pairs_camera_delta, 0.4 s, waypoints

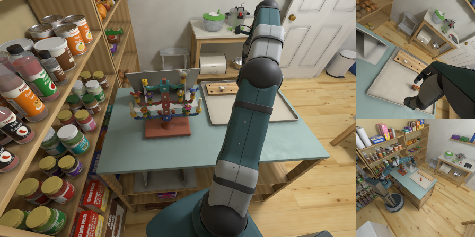R 314 -253 786, -4 88 47, 21 -46 86, 28, tips 15 17 125, 15 76 126, 6 43 74. Base. Head -23 49. Camera 776, 0 -66 -75

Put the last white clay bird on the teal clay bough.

position x=-5 y=+5 z=+155 rotation rx=+15.3 ry=-2.0 rz=-18.4 grip=+1 thumb thumb_x=+0 thumb_y=+0 thumb_z=+0 index index_x=+0 index_y=+0 index_z=+0 middle middle_x=+0 middle_y=+0 middle_z=+0
